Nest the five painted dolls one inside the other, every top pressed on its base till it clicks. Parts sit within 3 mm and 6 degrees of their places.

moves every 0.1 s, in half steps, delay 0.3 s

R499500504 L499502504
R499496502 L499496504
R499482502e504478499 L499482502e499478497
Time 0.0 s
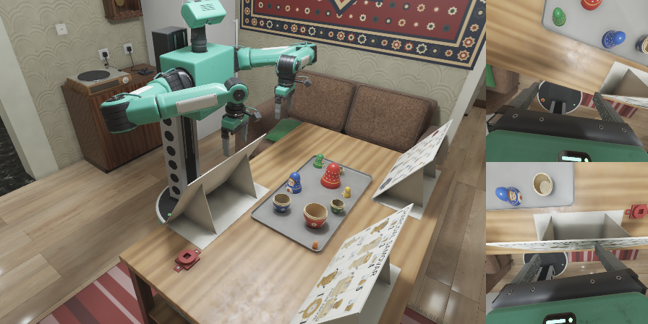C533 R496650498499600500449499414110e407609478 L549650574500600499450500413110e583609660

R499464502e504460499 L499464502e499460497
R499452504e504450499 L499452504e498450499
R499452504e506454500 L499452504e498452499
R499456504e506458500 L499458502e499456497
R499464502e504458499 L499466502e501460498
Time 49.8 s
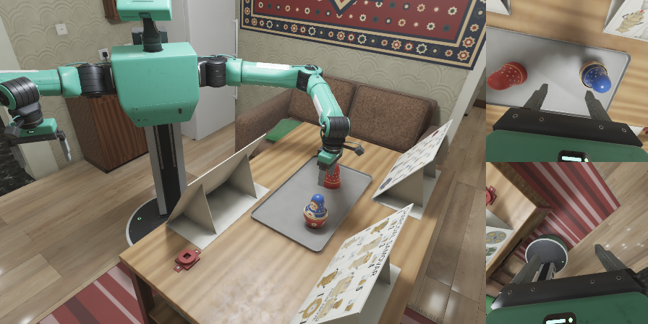C533 R355635449499600500404499471110e276595494 L583676489501600500438500421081e573613579

L545518594
L542520591
L540520584
L534518573
L528514559
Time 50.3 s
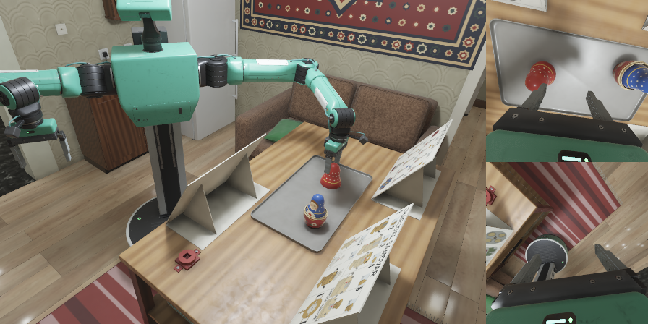C533 R356635449499600500404499471110e276595494 L595680514501600500438500421081e573613602

L518510540
L510508525
L504504512
hold
hold
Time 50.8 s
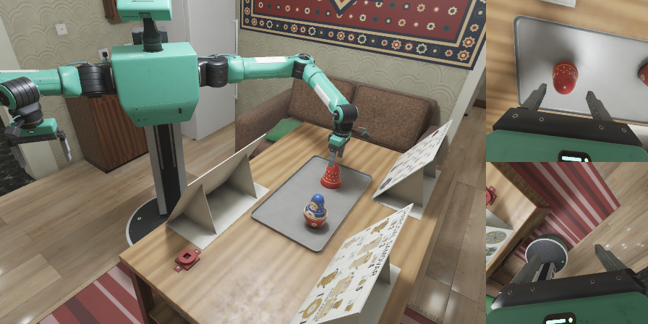C533 R356635449499600500404499471110e276595494 L603684529500600500438500421081e571612615

L497514501
L497530501
L499546502
L499554502
L499552502
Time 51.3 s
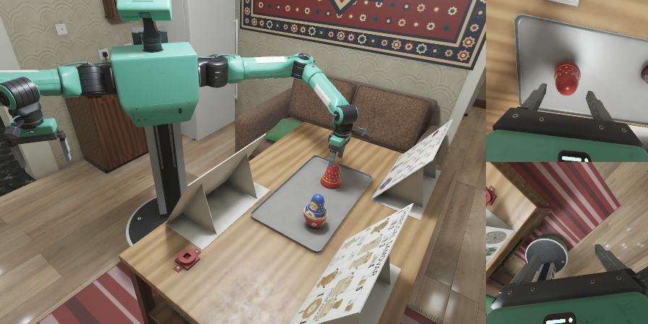C533 R356635449499600500404499471110e276595494 L603686530501600500438500421081e571612616

L497544501
L497532501
L499520504
L499510502
hold
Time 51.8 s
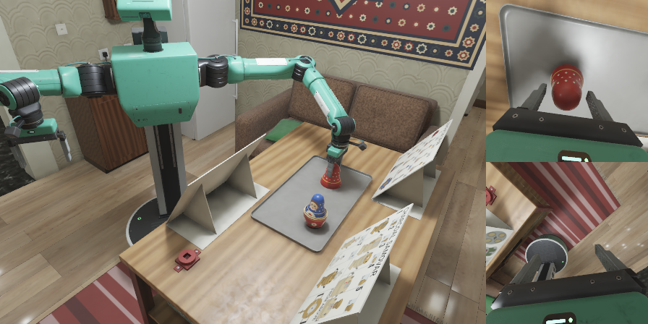C533 R356635449499600500404499471110e276595494 L603698530500600500438500421081e572613613

hold
L499500502500500500466
hold
hold
L497500501
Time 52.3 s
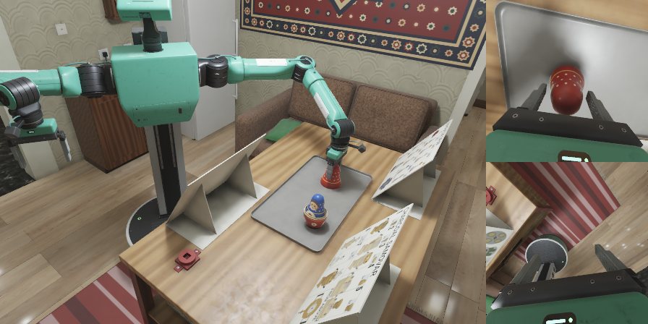C533 R356635449499600500404499471110e276595494 L603700530501600500438500421081e572614612

hold
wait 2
L496482494
L489464483
L479450459
L467444436
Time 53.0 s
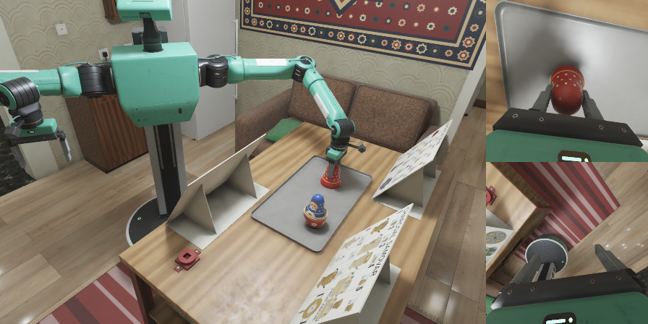C533 R356635449499600500404499471110e276595494 L603700530500600500438500421056e572614612

L459442422e512494449
L458438420
L458436420
L458438422
L458440420
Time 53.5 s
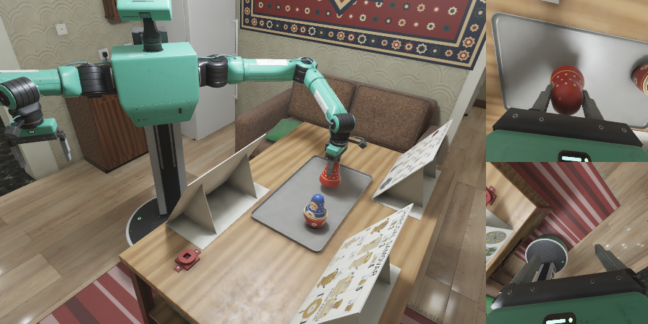C533 R356635449499600500404499471110e276594494 L597687518500600500438500421056e573614606

L456440419
L456442419
L457446417
L457454417
L456464419e484484412
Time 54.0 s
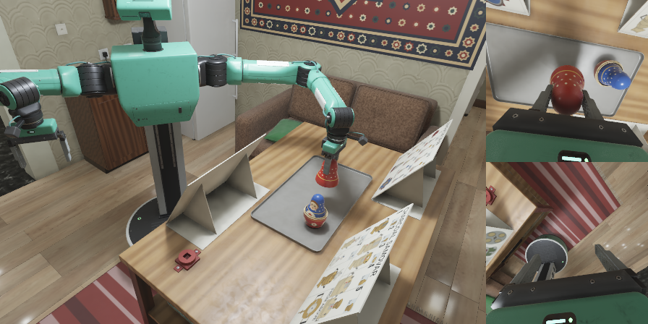C533 R356635449499600500404499471110e276594494 L586671496500600500438500421056e574612588

L462482427e483482426
L467496442e485492435
L478506460
L487512476
hold
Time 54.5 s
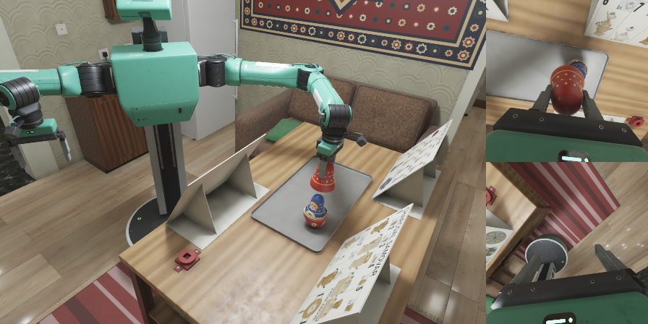C533 R355635448499600500404499471110e276594494 L575660473500600500438500421056e571609565

L498504499
hold
hold
hold
hold
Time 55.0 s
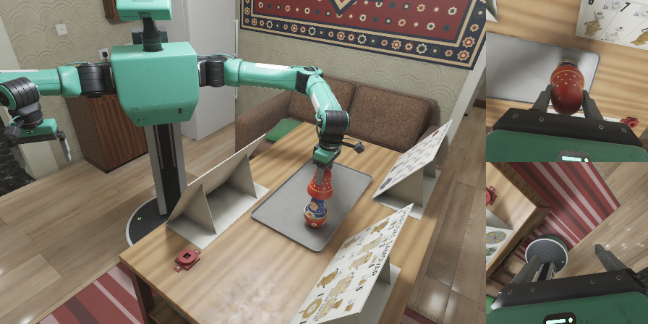C533 R355635449499600500404499471110e276594494 L572662468500600500438500421056e570610561

hold
L499520502
L499544502
L499564504
L499570502
L499568502
L499558502
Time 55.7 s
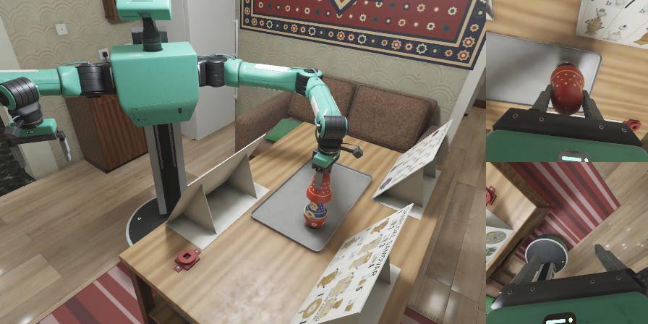C533 R355635449499600500404499471110e276594494 L572667468500600500438500421056e570611561

L499540502
L499526502
L499516502
L499514502
L500514500
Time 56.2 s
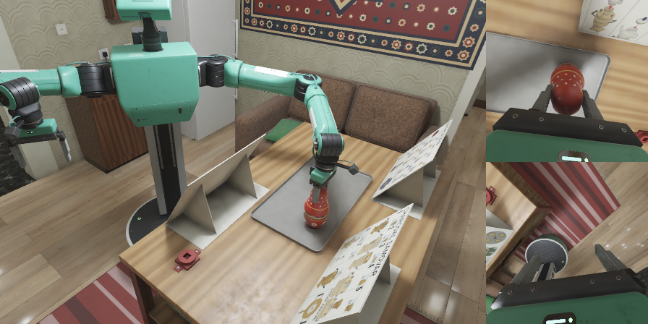C533 R355635448499600500404499471110e276594494 L572682468500600500438500421056e569617561

L500514500
L499512502
L499516502
L501516503
hold
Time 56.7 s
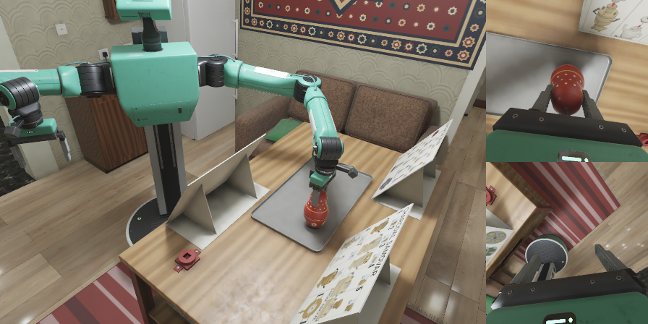C533 R355635449499600500404500471110e276594494 L572685468500600500438500421056e569618560

hold
L501502503
L499488502
L499476502
L499470502
L499480504
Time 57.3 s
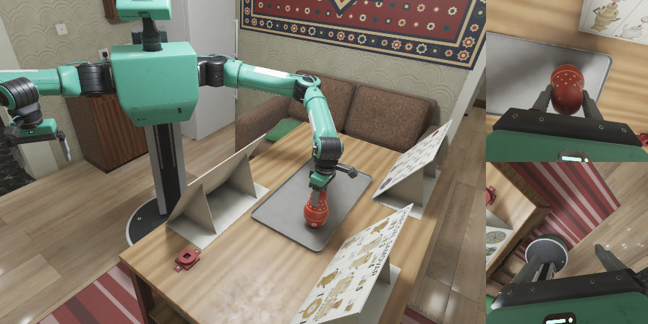C533 R355635449499600500404500471110e276594494 L572685468500600500438500421056e569618560

L499492502
hold
hold
hold
L497506503
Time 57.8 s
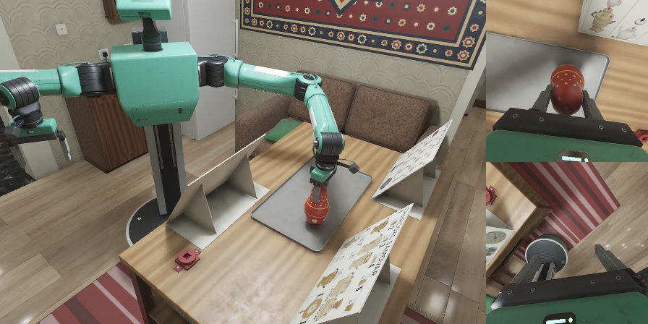C533 R355635449499600500404499471110e276594494 L572681468500600500438500421056e569617561

L497512501
L499516502
L499516502
L499516502
L499512502e498496493
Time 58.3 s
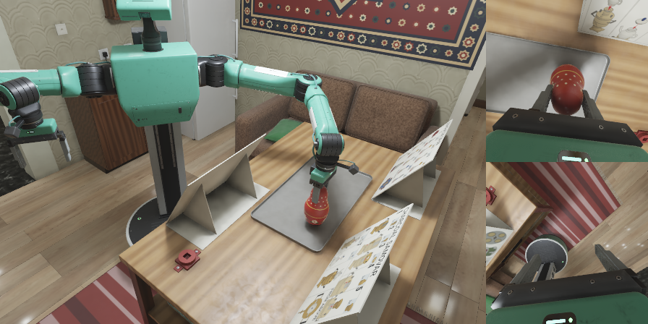C533 R355635449499600500404499471110e276594494 L572682468500600500438500421056e569617561

L499506502
hold
hold
L499502502500500500528
hold
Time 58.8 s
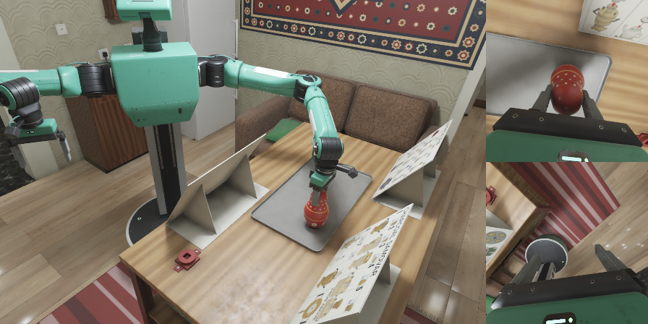C533 R355635449499600500404499471110e276595494 L572685468500600500438500421056e569618560

hold
hold
L499492502
L499474502
L499450502
